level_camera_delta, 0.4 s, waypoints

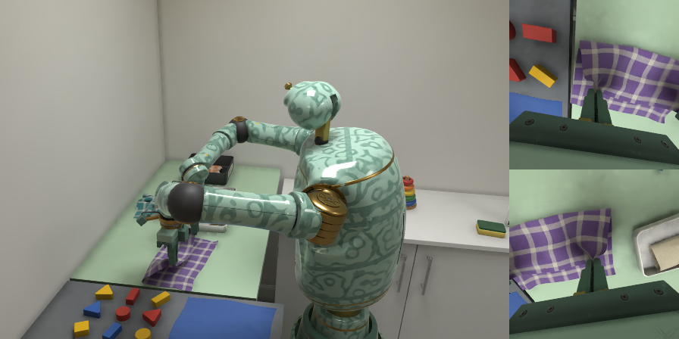R -172 790 1292, -1 100 0, 22 0 98, 2. L -215 790 1117, 0 100 0, 22 0 98, 2. Base. Camera 857, 1 40 91, 100 -3 0

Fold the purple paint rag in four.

R534520493500500499498 L534519492500500500498 B500500500
